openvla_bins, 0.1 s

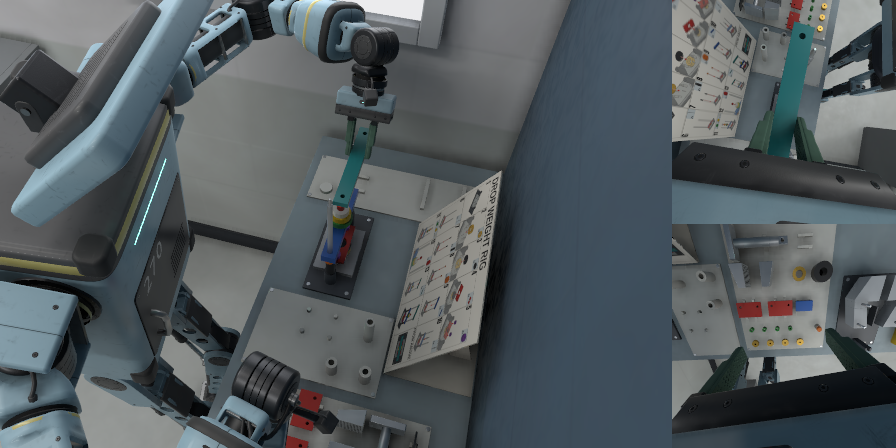R -93 333 902, -1 58 81, -9 81 -58, 110. L 46 -151 1140, -13 88 46, -96 -22 15, 29. Base. Camera 1182, 1 -58 -81

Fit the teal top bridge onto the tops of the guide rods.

128 128 128 128 128 128 255 127 128 129 128 128 128 42 128 128 128
